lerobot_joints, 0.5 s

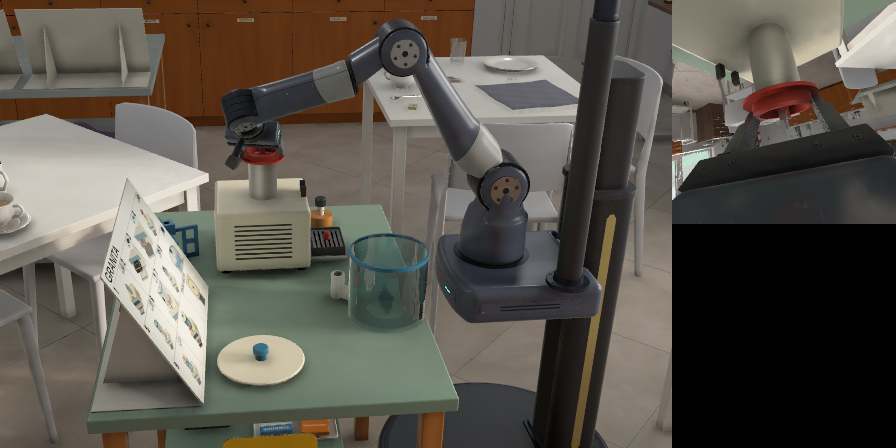R joints 0 42 63 -47 91 -68, 555 -164 262, -20 -74 -65, 96 -26 0, 77. Torso joints 422. Base. Camera 622 1689 951, -11 -90 -43, -99 12 1
{"j1.pos": 0.0, "j2.pos": 42.4, "j3.pos": 63.2, "j4.pos": -47.5, "j5.pos": 91.1, "j6.pos": -68.3, "grip.pos": 70, "t1.pos": 422.4, "forward.pos": 0.0, "left.pos": 0.0, "turn_left.pos": 0.0}

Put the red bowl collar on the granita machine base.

{"j1.pos": 0.0, "j2.pos": 43.0, "j3.pos": 63.9, "j4.pos": -47.5, "j5.pos": 90.2, "j6.pos": -67.4, "grip.pos": 61, "t1.pos": 422.4, "forward.pos": 0.0, "left.pos": 0.0, "turn_left.pos": 0.0}
